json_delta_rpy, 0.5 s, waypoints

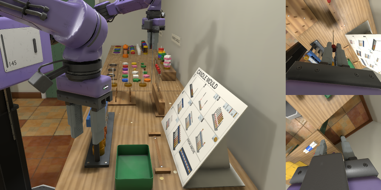R 601 -349 255, 0 0 -100, 99 -13 0, 42. L 558 315 336, 0 0 -100, 92 -39 0, 13. Base. Camera 826 -711 498, -27 90 -35, 95 30 2

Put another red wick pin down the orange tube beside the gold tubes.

{"right": {"position": {"x": 0.0, "y": 0.0, "z": -0.1}}, "left": {"position": {"x": -61.4, "y": -184.1, "z": 48.1}, "rotation": {"roll": -0.2, "pitch": 0.3, "yaw": 0.1}, "grip": 0.06}, "base": {"forward": -0.1, "left": 0.0, "turn_left": 0.0}}
